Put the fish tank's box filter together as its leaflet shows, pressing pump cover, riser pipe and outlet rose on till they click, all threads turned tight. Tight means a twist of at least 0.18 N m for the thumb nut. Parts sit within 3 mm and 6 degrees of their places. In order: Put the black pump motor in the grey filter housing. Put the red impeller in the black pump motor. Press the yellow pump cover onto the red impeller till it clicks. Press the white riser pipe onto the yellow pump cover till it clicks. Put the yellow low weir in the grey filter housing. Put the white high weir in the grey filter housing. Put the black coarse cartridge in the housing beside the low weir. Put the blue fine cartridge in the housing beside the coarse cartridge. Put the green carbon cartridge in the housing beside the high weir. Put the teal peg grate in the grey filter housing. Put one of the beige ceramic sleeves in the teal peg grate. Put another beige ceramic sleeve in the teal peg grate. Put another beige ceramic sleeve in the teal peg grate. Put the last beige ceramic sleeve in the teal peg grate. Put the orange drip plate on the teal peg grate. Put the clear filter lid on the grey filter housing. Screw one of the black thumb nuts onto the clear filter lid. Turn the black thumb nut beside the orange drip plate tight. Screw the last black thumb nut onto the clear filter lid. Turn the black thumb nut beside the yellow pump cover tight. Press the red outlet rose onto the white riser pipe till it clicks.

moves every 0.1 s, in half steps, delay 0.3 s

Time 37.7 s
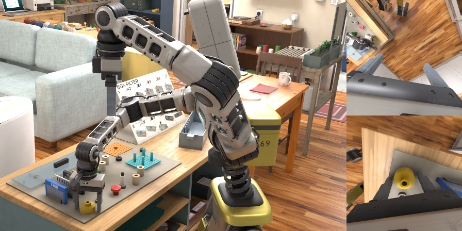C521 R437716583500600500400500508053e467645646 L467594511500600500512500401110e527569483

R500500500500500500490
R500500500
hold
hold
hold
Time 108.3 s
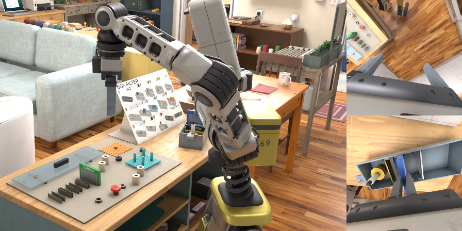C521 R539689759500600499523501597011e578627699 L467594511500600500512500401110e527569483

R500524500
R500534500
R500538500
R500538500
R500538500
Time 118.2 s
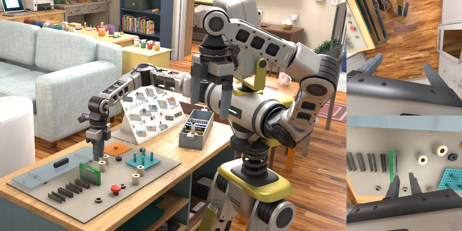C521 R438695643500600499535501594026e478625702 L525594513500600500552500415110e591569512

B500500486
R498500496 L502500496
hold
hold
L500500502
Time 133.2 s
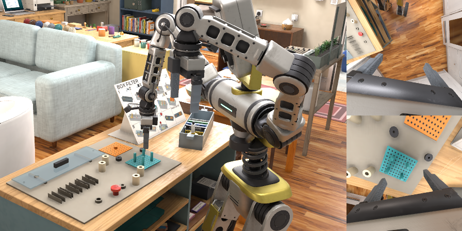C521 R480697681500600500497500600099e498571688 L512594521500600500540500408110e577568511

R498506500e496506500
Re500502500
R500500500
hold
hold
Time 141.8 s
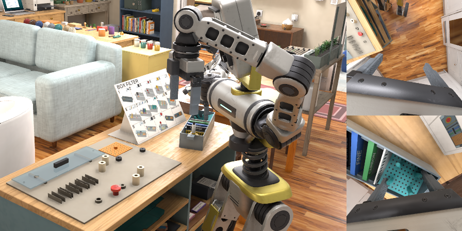C521 R547704789508599489456513589086e562617733 L512594521500600500540500408110e577569511

hold
R502500500500500500500
R502492500
R502480500
R502470500
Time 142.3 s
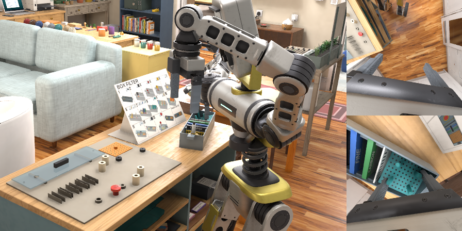C521 R547704789506599491456511589085e563616733 L512594521500600500540500408110e577569511

R502466500
R500464500
R498466500
R500474500
R500482500
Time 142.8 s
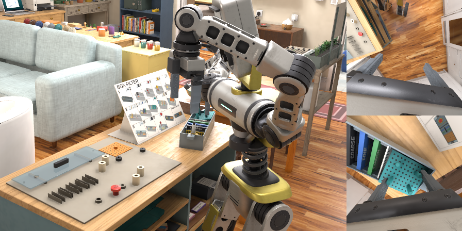C521 R548698789506599491457511590085e563612732 L512594521500600500540500408110e577569511

R500490500
hold
R500500500
hold
hold
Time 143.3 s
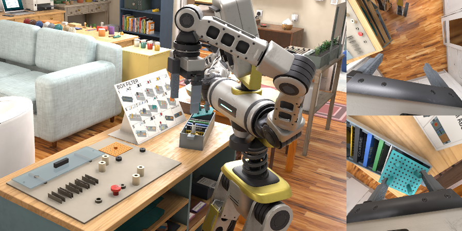C521 R548692789506599491456511589085e564608731 L512594521500600500540500408110e577569511

R500500500500500504500
R500500500501500508500
R502500500505500512500
R502500498505500518500
R502498498506500523500
R502500500506500525500
R502500498506500523500
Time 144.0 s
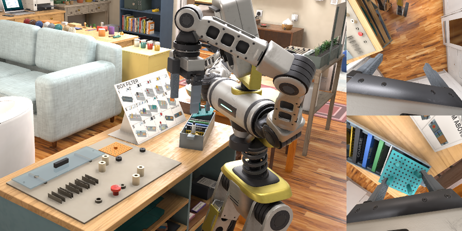C521 R548692789499600493456506589085e567608730 L512594521500600500540500408110e577569511

R502500498504500520500
R500500500503500514500e519506491
R500500502503502508500e506496496
R502500500502502504500
hold
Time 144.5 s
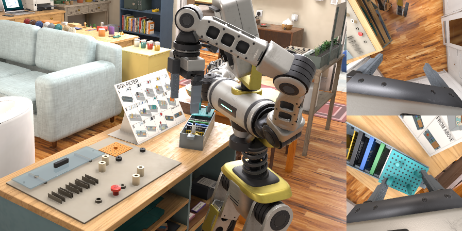C521 R548692789479598498456492589085e578610726 L512594521500600500540500408110e577569511

hold
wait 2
R496500500500498500500 B500500499
R494500500 L498500502 B500500497
R492500499 L496500504 B500500495
R490500497500498500500 L494500504500502500500 B500500492
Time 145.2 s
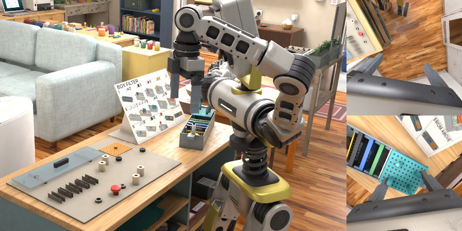C521 R548692789476597499457490590085e579610725 L512594521500600500540500408110e577568511

R486498497 L494500504 B500500490
R482498497500498500500 L492500505500502500500 B500500487
R476500496500496500500 L492500505500502500500 B500500485
R470500496500494500500 L492500505500504500500 B500500483
R464500495500494500500 L494500506 B500500481
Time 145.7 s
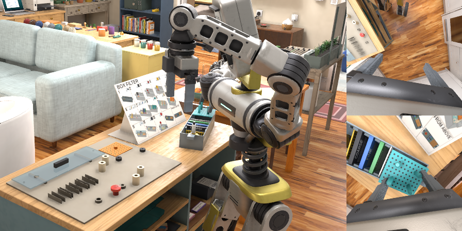C521 R550692789476597500458490590085e581610726 L509594523500600500537500407110e574568511

R460500495500494500500 L496502504 B500500480
R456500493500492500500 L496500504 B500500479
R452500492500492500500 L496500504500502500500 B500500478
R450498492500492500500 B500500477
R448498492500492500500 L498500502 B500500477
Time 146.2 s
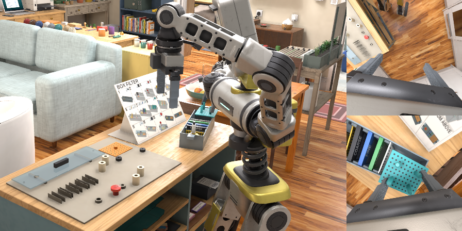C521 R553692790476597500459490591085e585609727 L501594529500600500529500404110e565568513

R448500492500492500500 B500500477
R446500492500490502500 B500500477
R444500492500490502500 B500500478
R446500492500492500500 L502500498 B500500480
R448500492500492500500 L502500496 B500500481
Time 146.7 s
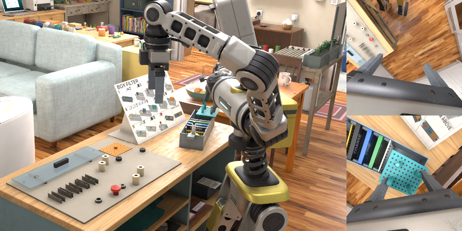C521 R555692790476597500460490591085e589607729 L492594538500600500519500402110e555568515

R450500492500492500500 L504500494500498500500 B500500483
R454498494500492500500 B500500485
R458498495500492500500 L504500494 B500500487
R464500495500494500500 L504500494500498500500 B500500489
R470500494500496500500 L504500494 B500500491
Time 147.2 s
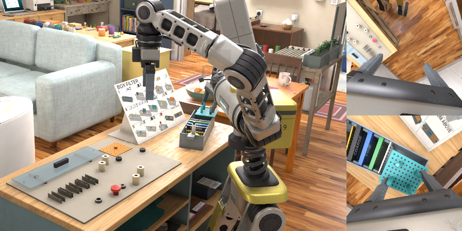C521 R553692790476597500459490591085e592606731 L488594543500600500513500401110e548568516

R474500496500496500500 L504500494500498500500 B500500494
R478498496 L507500492500498500500
R482498497500498500500 L507500490500498500500
R486500497500498500500 L505500492500498500500
R492500499500498500500 L502500496
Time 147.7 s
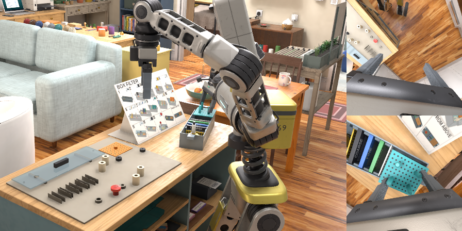C521 R550692790476597499458490590085e593605733 L486594545500600500511500401110e546568516

L502500498
hold
hold
hold
hold
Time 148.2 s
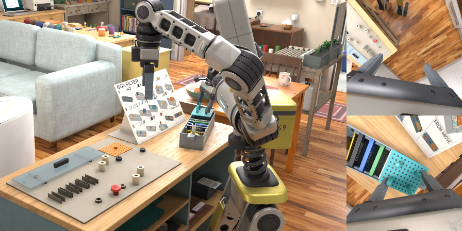C521 R548692789476597499456490589085e591605733 L487594544500600500512500401110e547569515

R502502500
R504504500502500500500
R502504500
R500504500
R500506500
R500508500
R500510500
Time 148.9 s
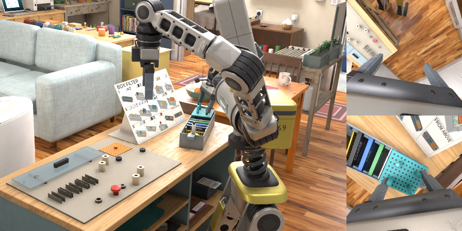C521 R548692789476597500456489589085e591605733 L487594544500600500512500401110e547569515

R500512500
R500512500
R500510500
R500510500
R500510500
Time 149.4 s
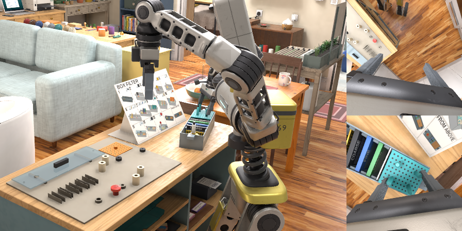C521 R548695789476597500456489589085e591606734 L487594544500600500512500401110e547569515

R500512500
R500512500
R500510500
R500510500
R500510500
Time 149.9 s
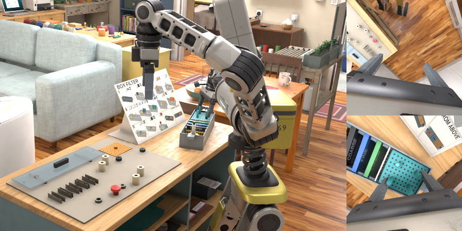C521 R548698789476597500456490589085e591608734 L487594544500600500512500401110e547569515

R500510500
R500510500
R500512500
R500512500
R500510500
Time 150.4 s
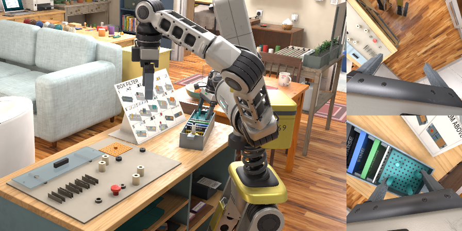C521 R548701789476597500456489589085e590610735 L487594544500600500512500401110e547569515

R500510500
R500510500
R500512500
R500512500
R500510500
